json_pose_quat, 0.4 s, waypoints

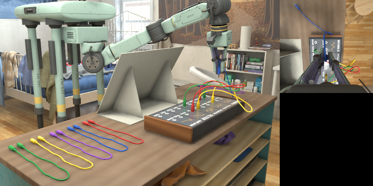R 846 147 193, 1 17 -98, 100 0 1, 10. Base. Camera 1338 -927 368, -64 73 -24, 76 65 0
{"arm": {"position": [0.846, 0.147, 0.193], "rotation": [0.060, -0.706, -0.703, -0.064], "gripper": 0.010}, "base": [0.000, 0.000, 0.000]}

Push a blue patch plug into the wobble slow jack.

{"arm": {"position": [0.849, 0.146, 0.128], "rotation": [0.059, -0.708, -0.700, -0.069], "gripper": 0.005}}
